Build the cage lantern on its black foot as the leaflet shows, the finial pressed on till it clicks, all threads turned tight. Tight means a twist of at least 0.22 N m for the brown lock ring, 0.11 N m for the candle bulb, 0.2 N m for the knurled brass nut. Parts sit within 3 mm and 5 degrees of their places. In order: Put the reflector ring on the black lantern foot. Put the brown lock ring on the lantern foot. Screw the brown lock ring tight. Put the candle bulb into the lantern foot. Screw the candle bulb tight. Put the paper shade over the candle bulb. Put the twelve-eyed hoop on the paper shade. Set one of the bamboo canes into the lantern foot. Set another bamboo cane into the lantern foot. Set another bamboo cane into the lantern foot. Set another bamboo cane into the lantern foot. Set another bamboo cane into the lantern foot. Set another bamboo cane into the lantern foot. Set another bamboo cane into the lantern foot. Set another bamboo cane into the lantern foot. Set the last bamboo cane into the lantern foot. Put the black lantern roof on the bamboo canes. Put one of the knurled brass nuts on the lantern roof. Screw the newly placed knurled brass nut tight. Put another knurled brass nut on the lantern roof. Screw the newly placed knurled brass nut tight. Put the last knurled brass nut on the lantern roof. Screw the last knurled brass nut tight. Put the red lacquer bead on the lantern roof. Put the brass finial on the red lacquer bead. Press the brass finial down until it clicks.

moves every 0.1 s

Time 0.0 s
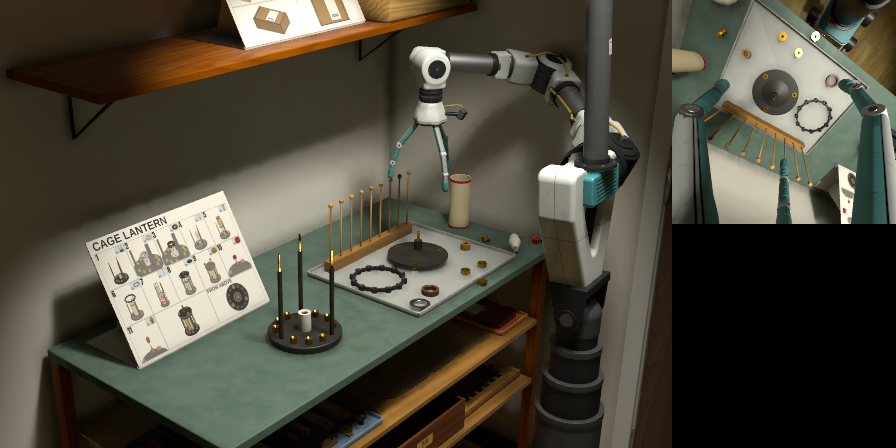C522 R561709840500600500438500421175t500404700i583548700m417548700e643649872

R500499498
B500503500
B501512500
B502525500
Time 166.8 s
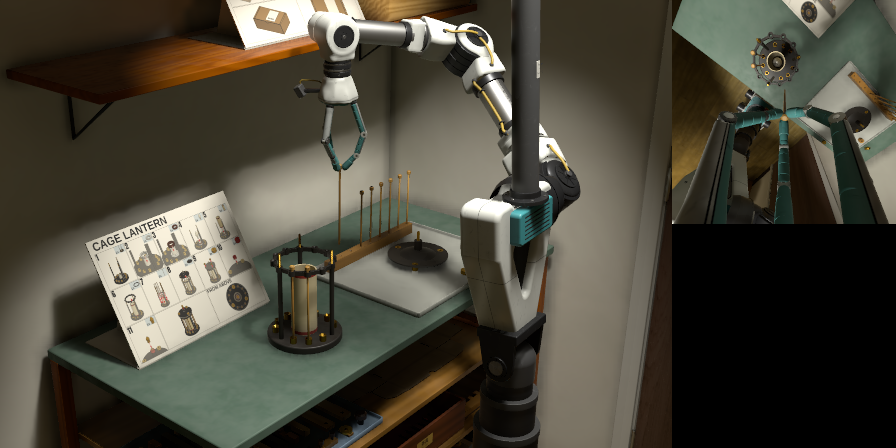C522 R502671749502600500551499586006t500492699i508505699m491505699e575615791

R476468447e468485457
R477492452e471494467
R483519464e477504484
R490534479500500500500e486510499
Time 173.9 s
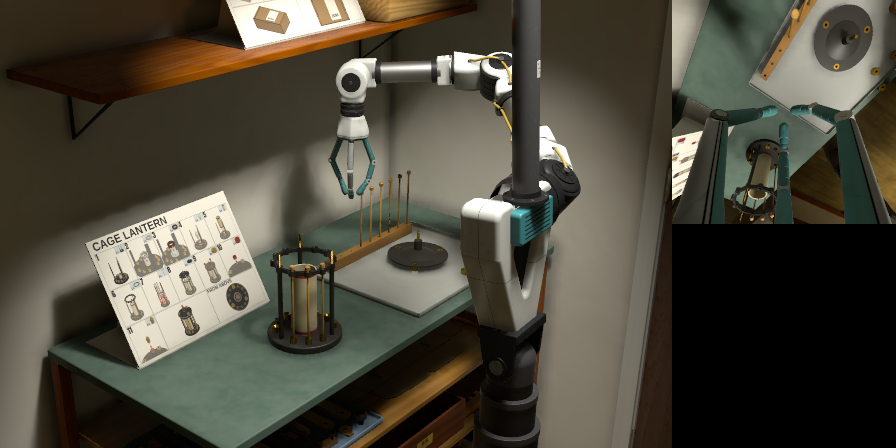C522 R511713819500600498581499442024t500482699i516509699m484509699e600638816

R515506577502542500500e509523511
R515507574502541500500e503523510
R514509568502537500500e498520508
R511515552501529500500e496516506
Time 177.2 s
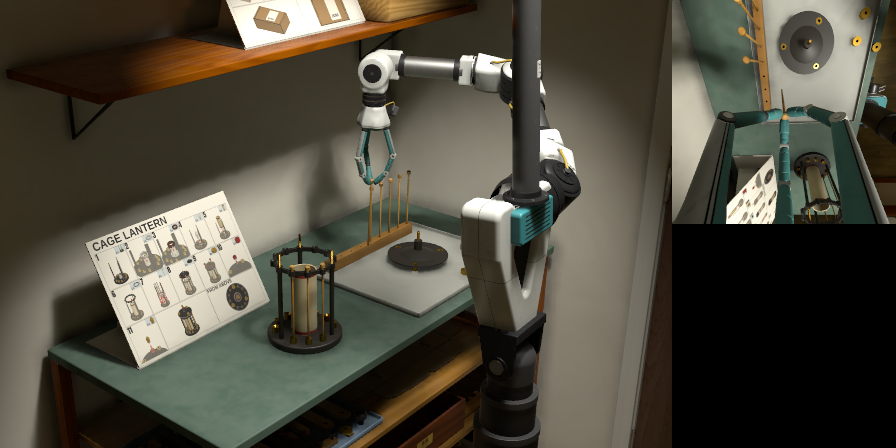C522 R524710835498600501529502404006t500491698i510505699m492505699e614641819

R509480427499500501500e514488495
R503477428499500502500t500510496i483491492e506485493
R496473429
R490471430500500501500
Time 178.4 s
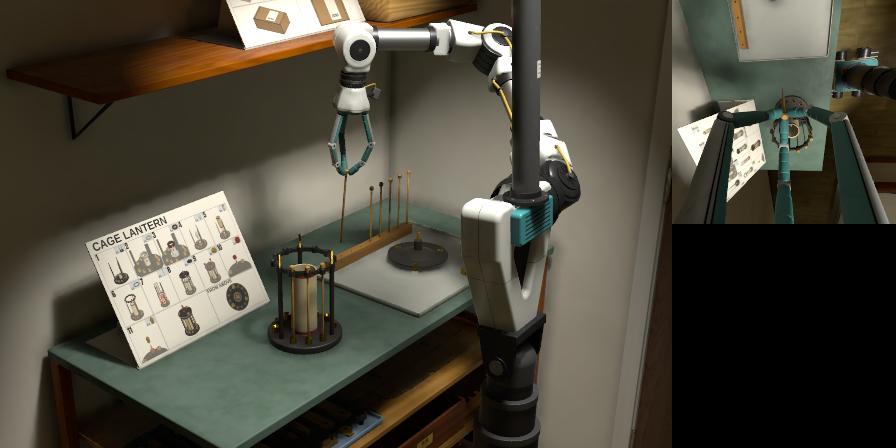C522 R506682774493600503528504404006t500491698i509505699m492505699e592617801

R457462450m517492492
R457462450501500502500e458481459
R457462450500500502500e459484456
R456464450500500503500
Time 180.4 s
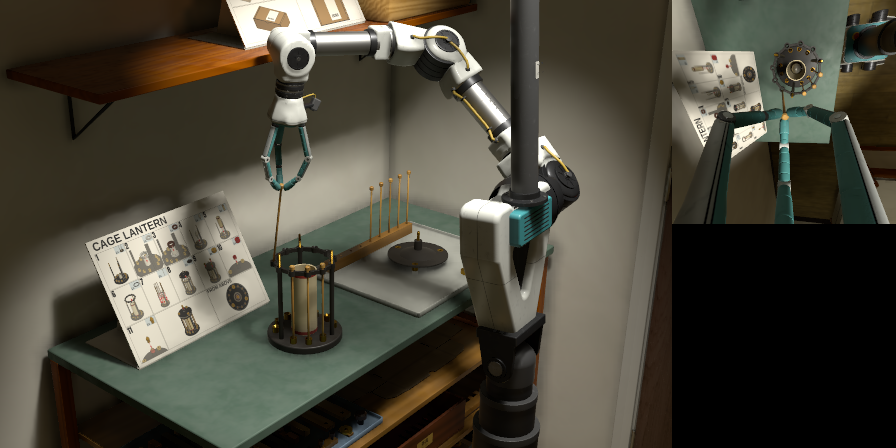C522 R471678737489599504528507404006t500491698i510505699m492505699e558614774

R500504499501501500500
hold
hold
hold
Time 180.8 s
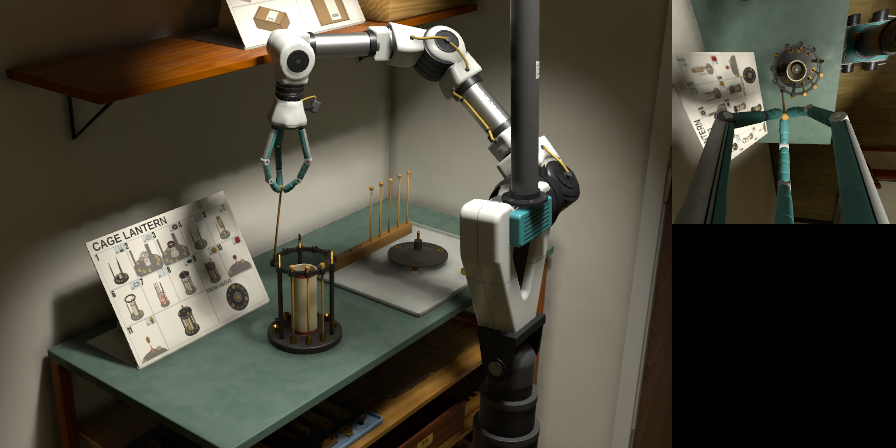C522 R471678737489599505527507404006t500491698i510505699m492505699e558614774

hold
R499510499
R498522500
R496537502499500499500e492513509
R493546503e489517510
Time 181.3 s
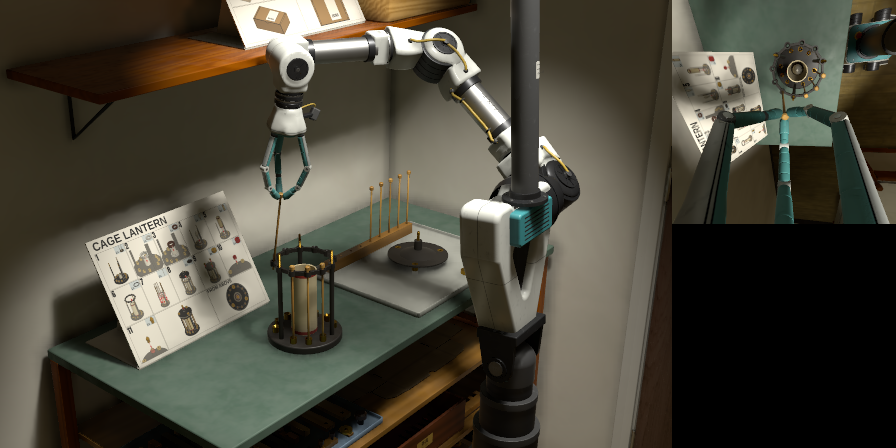C522 R470684738489599505527507404006t500491698i510505699m492505699e557616776

R492549503498500497500e485522510
R492548503497500496500e482526509
R491547504496500494500e480529507
R491546504496500494500
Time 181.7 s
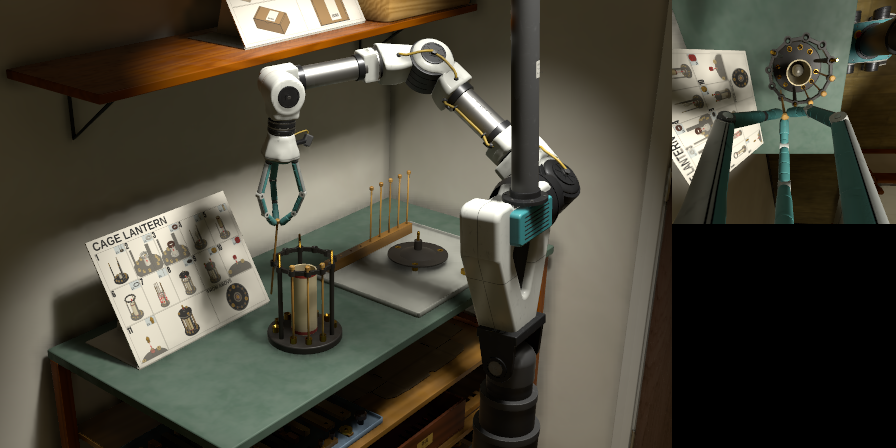C522 R467700739494600501527503404006t500491698i510505699m492505699e552623778

R491543504496500494500
R493538502497499494500
R495531501
R497525500499500498500
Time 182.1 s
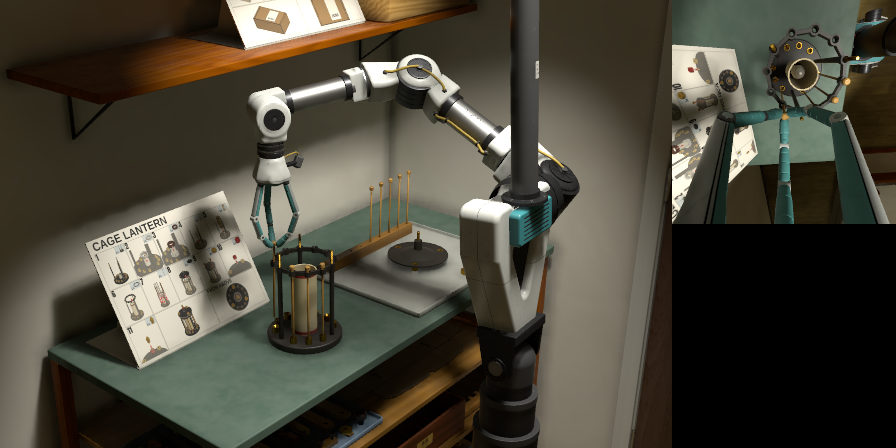C522 R465713740500600497528498404006t500491698i510505699m492505699e546632780

R499521499
R500518499
R501513499500500500500
hold
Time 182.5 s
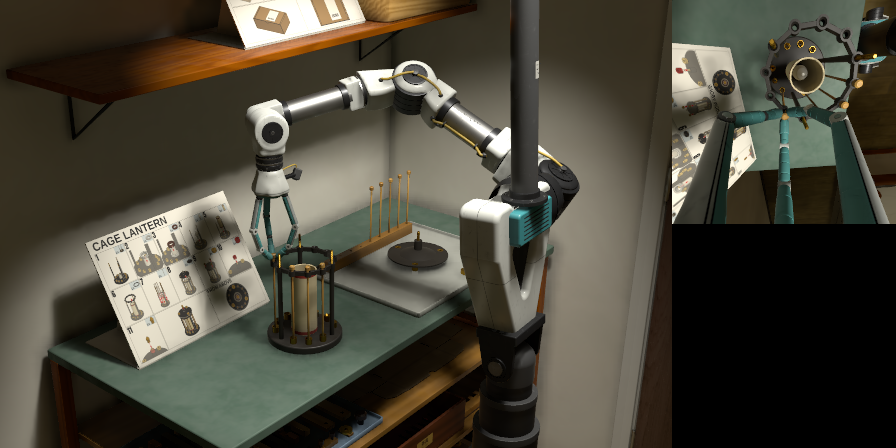C522 R465721741501600497527497404006t500491698i510505699m492505699e545635781

hold
hold
hold
Rt500507498i487494495m513494495
R500498499t500502499i495498498m504498498
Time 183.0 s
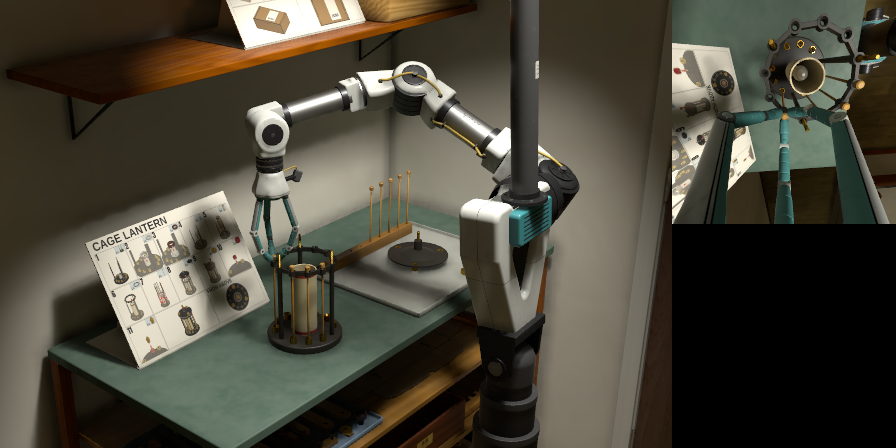C522 R465721741501600497528496404006t500491698i510505699m492505699e544635781

Rt500499500i501500500m499500500
Rt500499500i501501500m499501500
R500498498t500498500i501501500m499501500
R500497498t500498500i502501500m498501500
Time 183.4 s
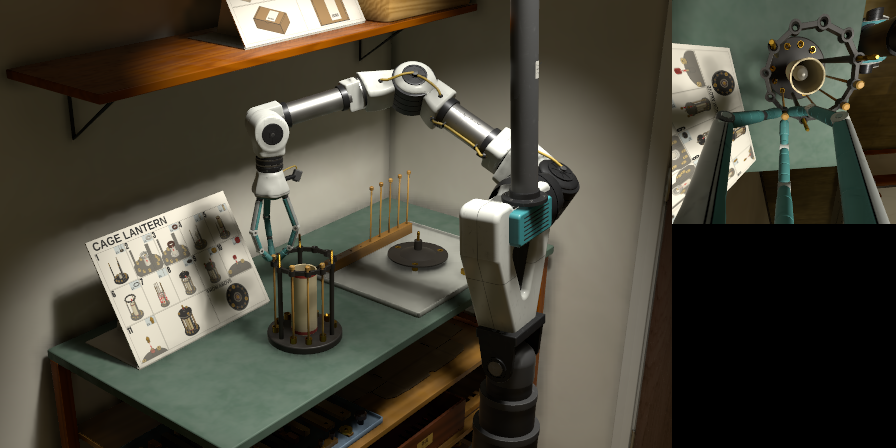C522 R465721741501600497528496404010t500489698i511506699m490506699e545635781

R500488499t500495500i504502500m495502500
R502478501t500495500m495502500
R508468513t500496501
R515465528t500498501m498501500
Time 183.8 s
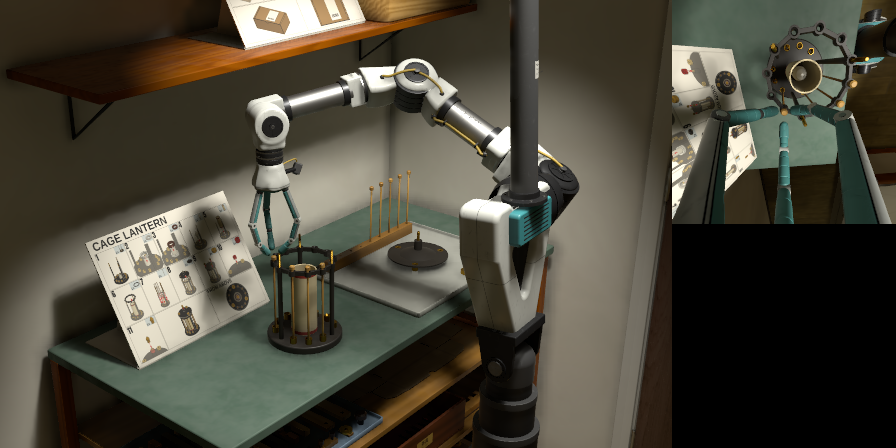C522 R466716742501600497528497404021t500483699i515509699m485508699e546633781

R523473547
R530485562t500499500
R535495571501500500500e543498542
R537500574e545501541
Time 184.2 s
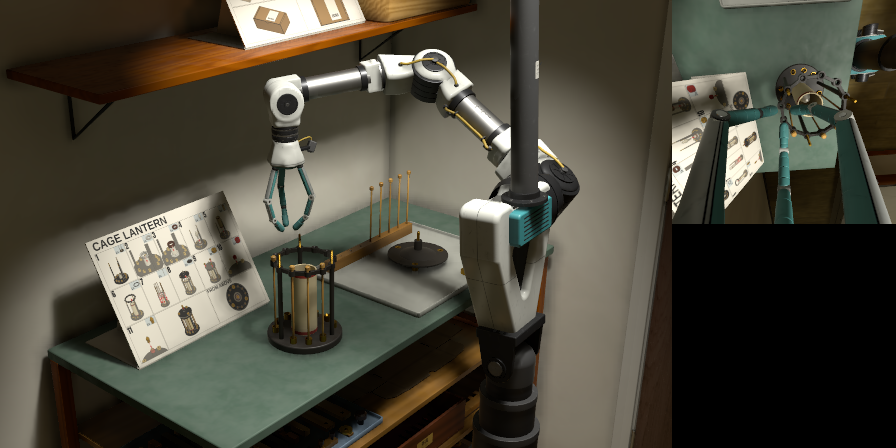C522 R474709760501600497527497404023t500482699i515509699m484509699e558630792

R537501574e546503538
R537502574
R536502574
R537503574501499500500
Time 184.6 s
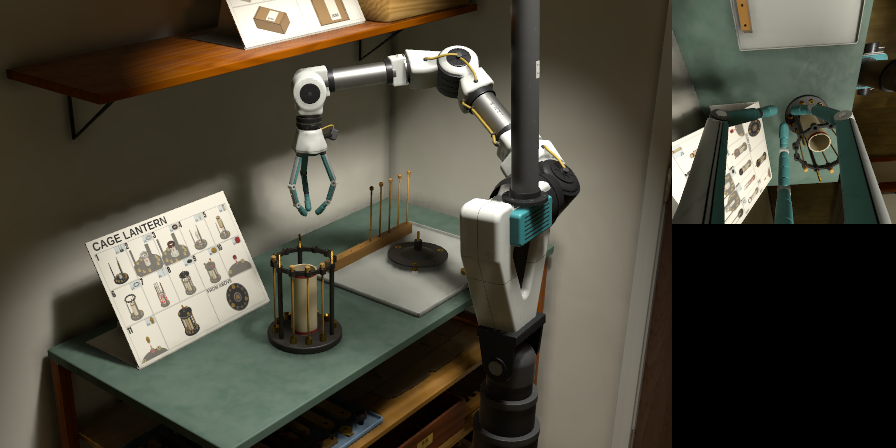C522 R487710785500600497528497404023t500482699i515509699m484509699e574632804

R537502574
R537503574502500500500e540511523
R536503575
R536504574
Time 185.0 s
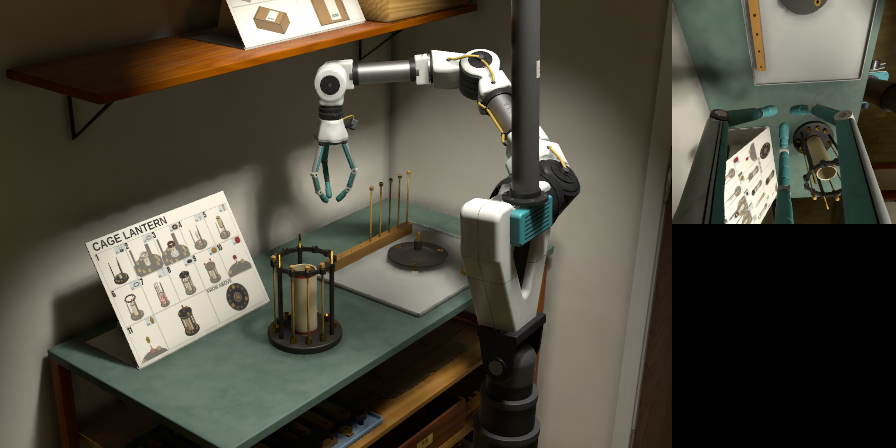C522 R499711810500600498528498404023t500482699i515509699m484509699e589635812

R536504574
R537505574502499500500
R536505574
R537505574e523522513
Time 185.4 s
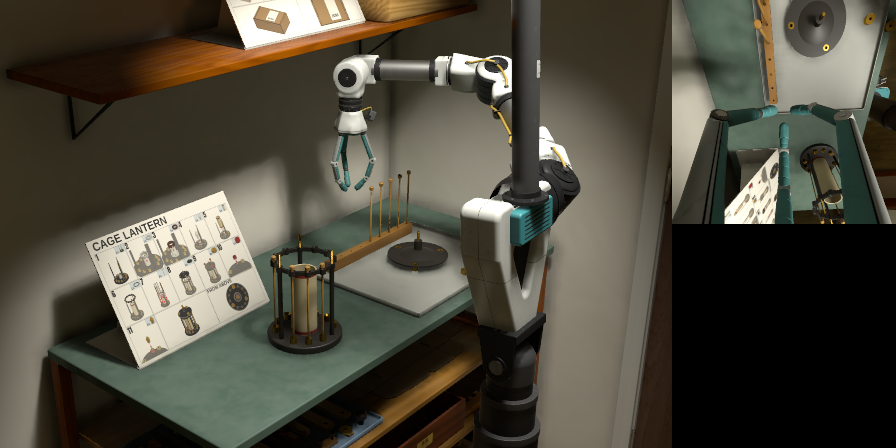C522 R511713835500600499528499404023t500482699i515509699m484509699e599641818

R535506572
R533508567
R526516551
R518523534
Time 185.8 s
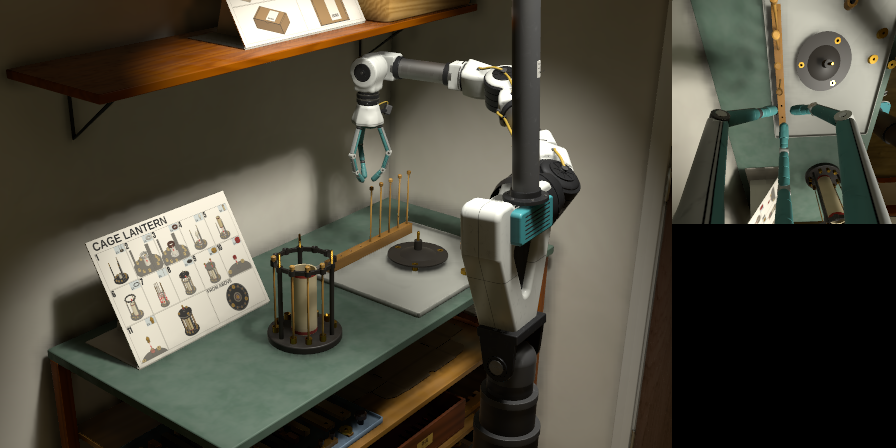C522 R521715855500600499529499404023t500482699i515509699m484509699e604647821

R509526517
R504523506
R501515500
hold
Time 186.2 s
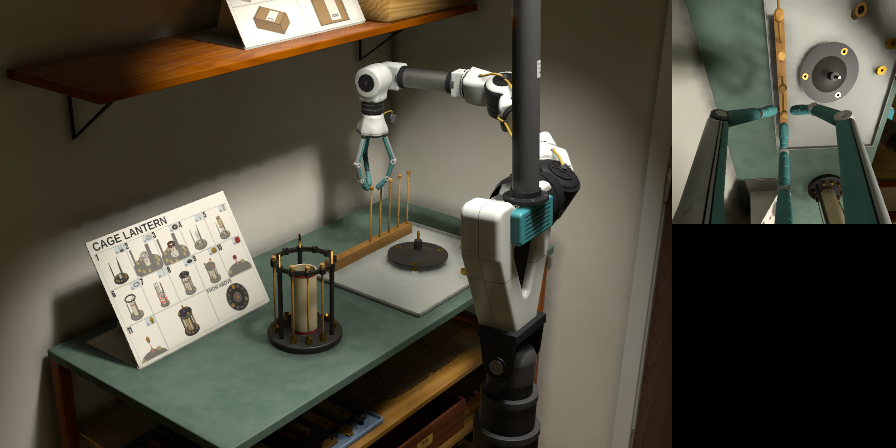C522 R525724862500600499529499404023t500482699i515509699m484509699e605651822

hold
hold
hold
Rt500504500i497498500m503498500
hold
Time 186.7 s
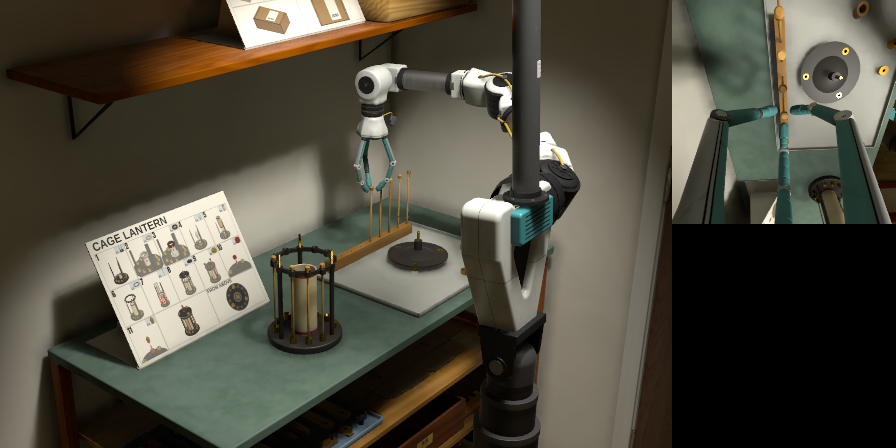C522 R525725862500600500529500404021t500483699i515508699m485509699e605651822

Rt500504500i497498500m503498500
Rt500504500i497498500m504498500
Rt500504500i497498500
Rt500504500i497498500m504498500
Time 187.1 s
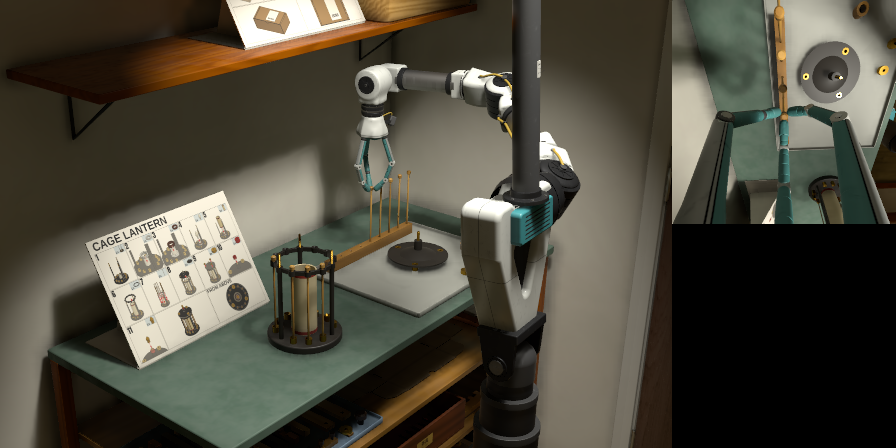C522 R525725862500600500529500404011t500489699i511506699m489506699e605651822

Rt500504500i496498500m504498500
Rt500502499i498499499m502499499
Rt500506497i491495496m508495496
Rt500511495i485492493m515491493
Rt500513495i483491493m517490493
Rt500512496m516491493
R501493498
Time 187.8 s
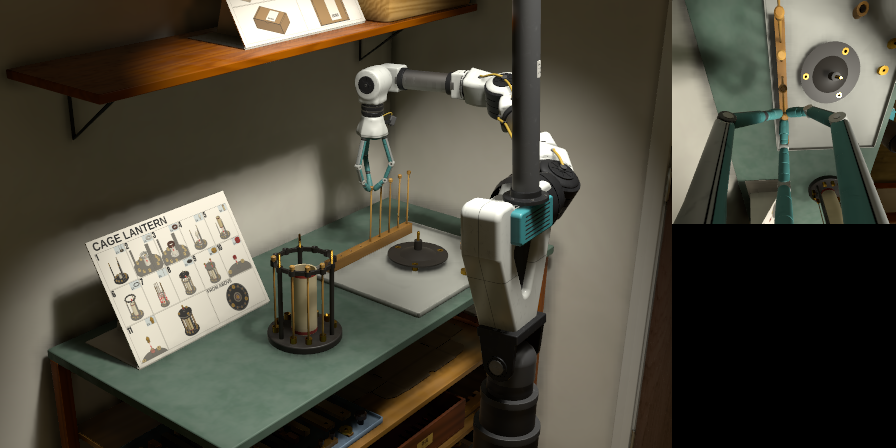C522 R525725862500600500529500404006t500491698i509505699m491505699e605651822

R501483498
R500472496t500511496
R500463492
R500465479501500500500
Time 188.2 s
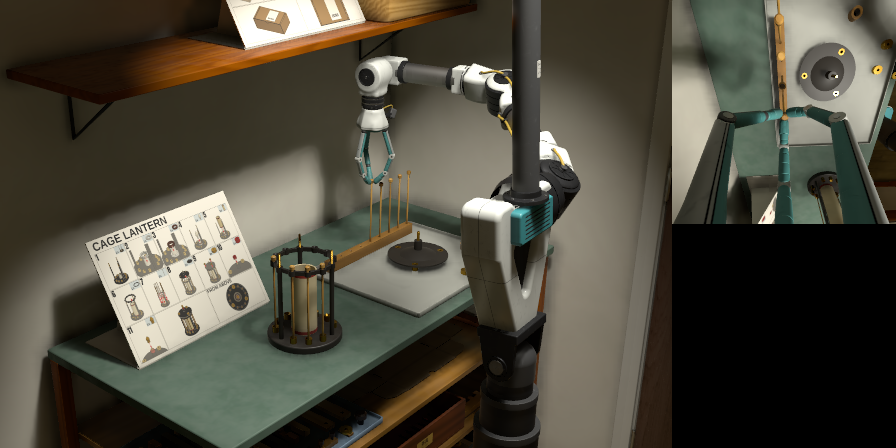C522 R525720862500600500529500404006t500491698i509505699m491505699e605649821

R501475462501500501500
R501485446501501501500e521490498
R501491434501501502500e523490498
R501493427e520490497
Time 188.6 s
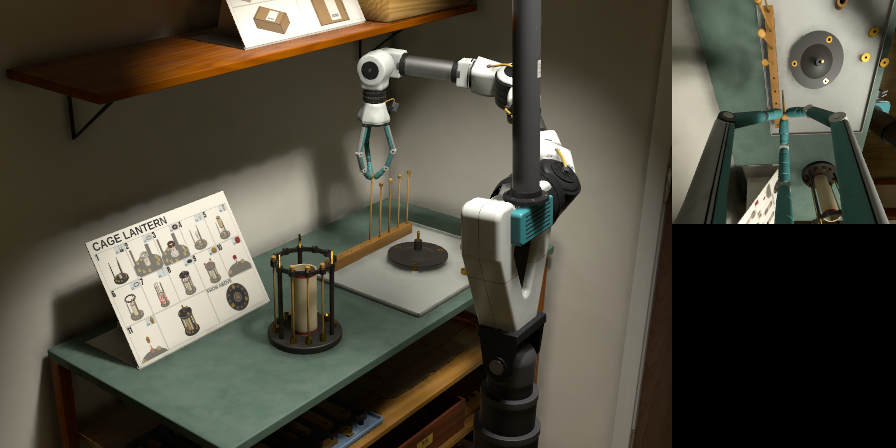C522 R525712850499600501528501404006t500491698i509505699m491505699e611644820

R500493424500501502500
R498490423
R495487424500501502500
R492483425
